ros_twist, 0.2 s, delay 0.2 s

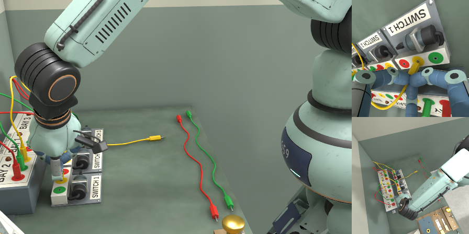R 580 47 65, 9 -44 -89, 84 51 -16, 1, tips 0 -9 133, 7 3 130, -7 7 134. Base. Camera 455 749 483, -14 -90 -42, -99 15 0

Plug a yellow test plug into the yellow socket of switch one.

twist: {linear: {x: 0.000, y: 0.000, z: 0.000}, angular: {x: 0.00, y: 0.00, z: 0.00}}
gripper: {position: 0.000}
thumb: {thumb_x: 0.000, thumb_y: -0.002, thumb_z: 0.005}
index: {index_x: 0.005, index_y: 0.004, index_z: 0.006}
middle: {middle_x: -0.004, middle_y: 0.003, middle_z: 0.005}
cmd_vel: {linear: {x: 0.000, y: 0.000}, angular: {z: 0.00}}
